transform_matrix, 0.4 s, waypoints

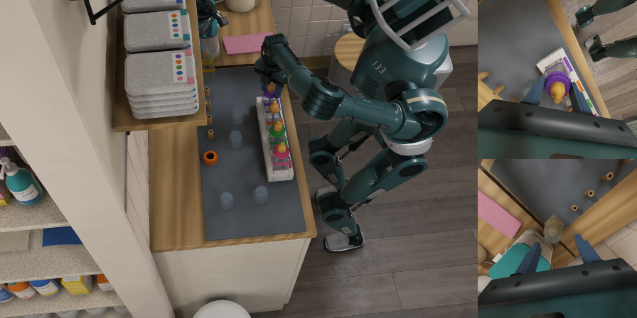R 615 -219 1084, 0 0 -100, 49 87 0, 66. L 407 -49 1013, 0 0 -100, -73 68 0, 47. Base. Camera 627 984 2290, -6 -52 -85, -100 9 1
right matrix: -0.873 0.488 -0.002 0.615 0.488 0.873 -0.002 -0.219 0.001 -0.003 -1.000 1.084; gripper: 0.066
left matrix: -0.685 -0.729 -0.001 0.407 -0.729 0.685 0.004 -0.049 -0.002 0.004 -1.000 1.013; gripper: 0.047
base: 0.000 0.000 0.000

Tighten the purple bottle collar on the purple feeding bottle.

left matrix: -1.000 -0.024 -0.005 0.407 -0.024 1.000 0.005 -0.049 0.005 0.005 -1.000 1.013; gripper: 0.038
